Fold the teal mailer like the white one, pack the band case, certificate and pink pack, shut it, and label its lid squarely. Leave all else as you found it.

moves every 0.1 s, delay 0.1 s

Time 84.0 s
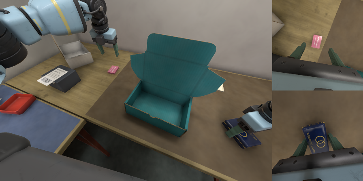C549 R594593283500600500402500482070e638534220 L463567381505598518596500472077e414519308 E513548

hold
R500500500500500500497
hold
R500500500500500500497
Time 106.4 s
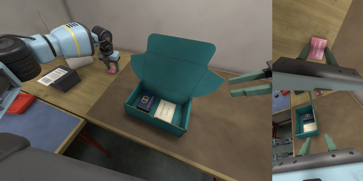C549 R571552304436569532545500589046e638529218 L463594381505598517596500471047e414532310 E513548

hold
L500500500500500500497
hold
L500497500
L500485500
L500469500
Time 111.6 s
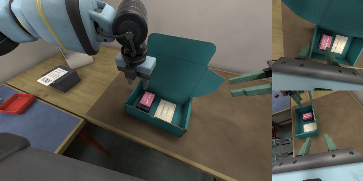C549 R571552304436569532545500589046e638529217 L500565319508598516589500455053e418510307 E513548

L480496504495492498500
L479497504492487497500
L479497505488482496500
L480497506486480496500
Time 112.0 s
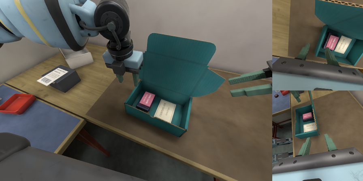C549 R571552304436569532545500589046e638529217 L491564321509599510594495466053e409511304 E513548

L481496507486479496500
L482495508487479496500
L483495511486479495500e483505494
L485494514486479495500
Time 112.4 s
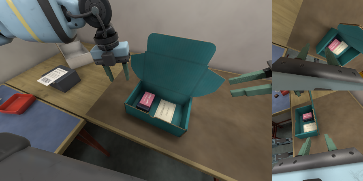C549 R571552304436569532545500589046e638529217 L482562324515599493599485499053e401514302 E513548

L489493517486479496500
L494494518486480496500
L499494519487480495500
L502494520487479495500
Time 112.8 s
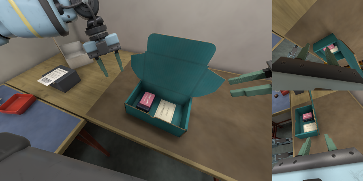C549 R571552304436569532545500589046e638529217 L477560331526594479592482534053e398517302 E513548

L505494520486479496500
L508495519486479496500
L511497517487480495500e507504504
L512497516487480495500e506504503
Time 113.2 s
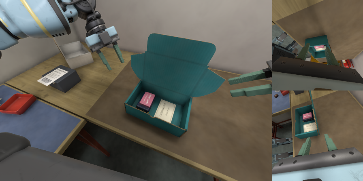C549 R571552304436569532545500589046e638529217 L479557340541586470575487565053e400520304 E513548

L513498516487479495500e507503504
L514499516488481496500e508504504
L514498516491487497500
L514498516495492498500
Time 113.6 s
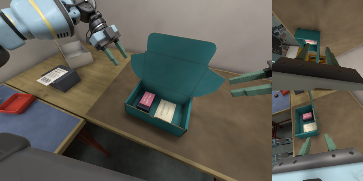C549 R571551304436569532545500589046e638529217 L485556347556577469551497586053e404521305 E513548

L513499516
L513500516
L514500516
L515500510
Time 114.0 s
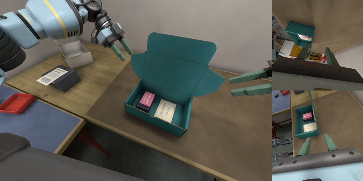C549 R571551304436569532545500589046e638529217 L491555354560574470545500589053e413522308 E513548

L518500502
L517500496
L512500494
L507500494
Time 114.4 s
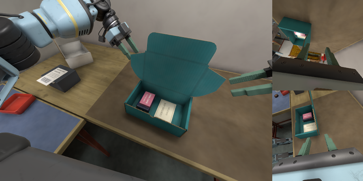C549 R571551304436569532545500589046e638529217 L498555356559575470545500589053e420522310 E513548

hold
hold
hold
R492500504501500501500 L500500498
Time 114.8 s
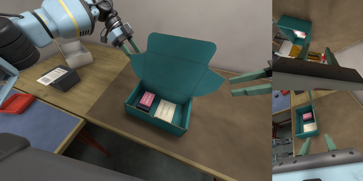C549 R571551304436569532545500589046e638529217 L500555354559575470545500589053e420522310 E513548

R483501509502500503500 L499500497
R473501514502500505500 L499500498
R468501516502500506500 L499500499499499499500
R466500517503500506500e493498523 L500500500
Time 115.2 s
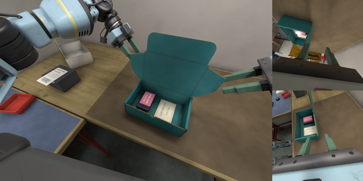C549 R564552307433566534545500589046e637529222 L500555353559575470545500589053e419522310 E513548

R466500517503500506500e492497523 L500500500500500500500
R473500514503500504500
R481501510502501503460
R490500505501501502460
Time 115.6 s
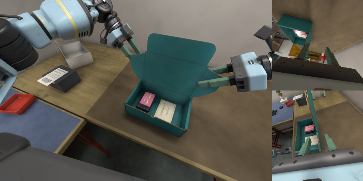C549 R550552314428559536544500590046e634529232 L500556353560574470545500590053e418522310 E513548

R496500500500500501460
hold
hold
hold
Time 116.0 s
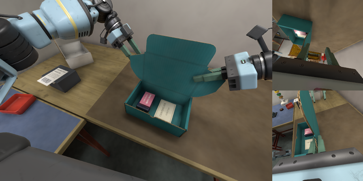C549 R547552315427557537545500589003e634529234 L500556353560574470545500590053e418522310 E513548

L499500499
L497500495
L496500490
L496499484
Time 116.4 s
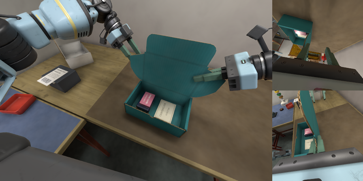C549 R547552315427557536545500589002e634529233 L499556352560574470545500589053e417522309 E513548

L496499480
L499499479499500499500
L504500478499500498500
L510500479498500497500
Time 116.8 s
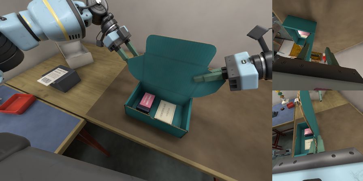C549 R547552315426558535543500590002e634529234 L497556345560574470544500590053e409522307 E513548

L513500480497500496500e494501498
L517500484497500495500e499502500
L518500488497500494500e503504502
L518501491497500494500
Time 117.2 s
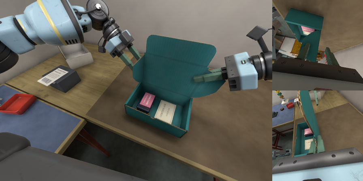C549 R548553315427558536544501590002e634529234 L502556337564570468545500589053e406523307 E513548

L518501492497500494500
L518501495497500493500
L517501497497500494475
L511501499497499496500
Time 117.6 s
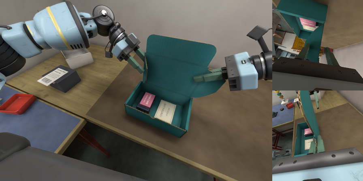C549 R548552315427558536544500590002e634529233 L510556333570562465545500589053e408526308 E513548

L505501501498499497500
hold
L500501501
hold
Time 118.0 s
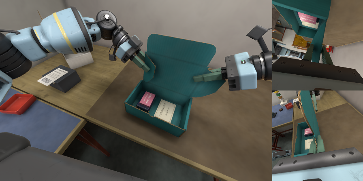C549 R548552316427558537546500589002e634529233 L513556333573557463545501589028e410529309 E513548

L500501501500500500472
hold
hold
hold
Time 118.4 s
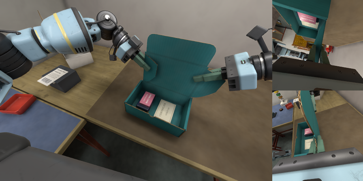C549 R547552315427557537545500589002e634529233 L513556333573557463545501589008e410529309 E513548

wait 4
R500500500500501500522
hold
hold
hold
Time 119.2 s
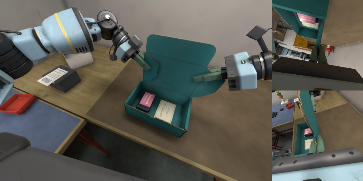C549 R547552315427557536545500590002e634529234 L513556333573557462546500589005e410529309 E513548

hold
hold
hold
hold
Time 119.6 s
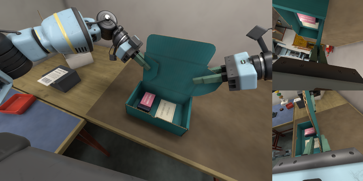C549 R547552315427557537545500589024e634529234 L513556333573557463545501589005e410529309 E513548

R505500498500500499530
R512500494499500498500
R520500490499500497500
R527499487498500497500
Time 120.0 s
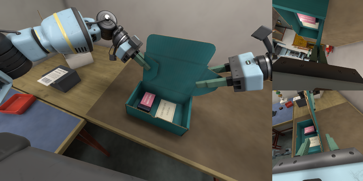C549 R551552314428559536545500589054e634529232 L513556333573557463545501589005e410529309 E513548

R531500485497500496500
R532501485497500495500
R533503488498499495500
R532506494497499495500
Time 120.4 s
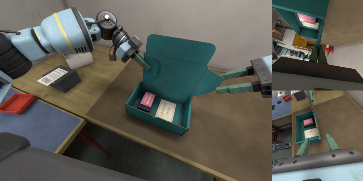C549 R565553308432565534545500589054e637530222 L513556333573557463545501589005e410529309 E513548

R527508506497500495500
R520506521497500495500e496495516 Le500499500
R506504527497500495500e492491526
R487501524498500495500
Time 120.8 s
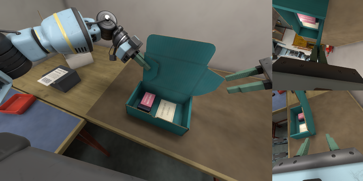C549 R575555313437571531545500589054e637530223 L513556333573557463545501589005e410529309 E513548

R479500512499500496500
R483499498
R484499489500501500500
R483499486
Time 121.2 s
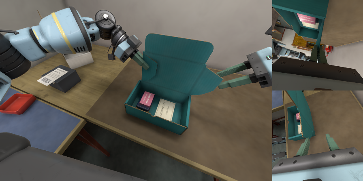C549 R569555315441575529544500590054e635527230 L512556334574557463544501590004e409529308 E513548

R481499487501501502500
R478499490
R477499494502502503500
R476499498502502505500
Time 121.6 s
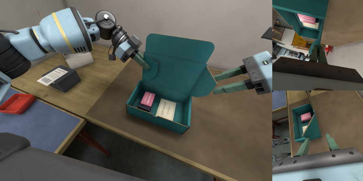C549 R561555309440574529544500590054e635527229 L513556334574557464543501590004e409529308 E513548

R477500502503501506500
R479500506503500506500
R481500508503501506500e498500506 L501500498
R482501509503501507500
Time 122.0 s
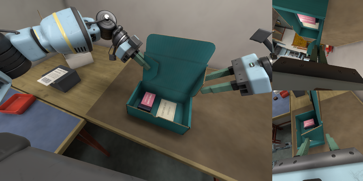C549 R552555311434568532544500590054e635528231 L513556333574557463544500590004e409529308 E513548

R484500510504500507500
R486501511504500506500
R490501510503500505474
R495501506502500504500
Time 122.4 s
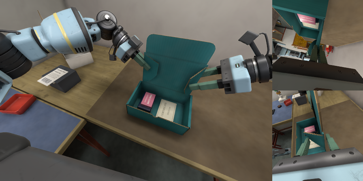C549 R545556315428560536544500590054e633529235 L513556333573557463545501589004e410529309 E513548

R499500503
hold
hold
R500500500500501500490
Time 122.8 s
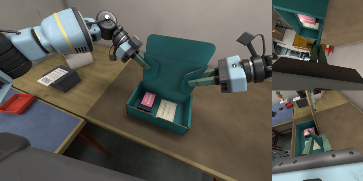C549 R545556316427557536544500590028e633531236 L513556333573557463545501589004e410529309 E513548

R500500500500501500490
R499500500500500500491
R499500500500500500491
R499500499500500500495
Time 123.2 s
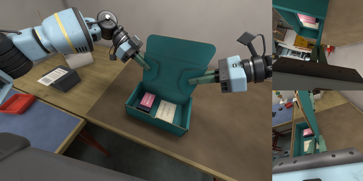C549 R545556317427557537545500589010e633531236 L513556333572557461547501588004e410529309 E513548

R499500499500500500495
hold
hold
R500500501500502500518
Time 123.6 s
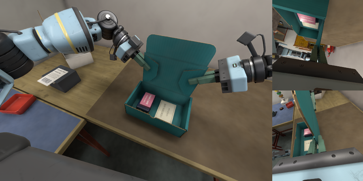C549 R545556316426557535544500590006e633531236 L513556333572557461547501588004e411529309 E513548

hold
hold
hold
R501501495499500497521
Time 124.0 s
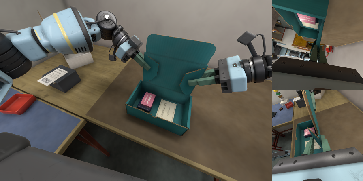C549 R545556316427557536545501589024e633531236 L513556333573557463545501590004e410529309 E513548

R505500485497500493500
R511499480496500491517
R517499482495500490500
R529490490496500491494
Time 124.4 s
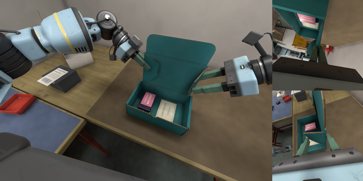C549 R548556310433566533545500590056e634528233 L513556333573557463545501589004e410529309 E513548

R543474500498500494500e504490485
R544459514501500494500e499484496
R532450529502500492500e489477518
R505452539502500491500e479470535
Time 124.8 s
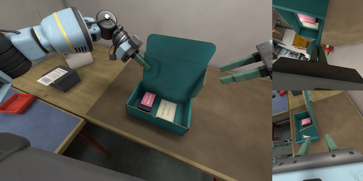C549 R565542313441574533545496589050e635523229 L513556333573557463545501589004e410529309 E513548

R474463540502501491500
R450475536502501490500
R438485531502501490500
R432490528503501490500
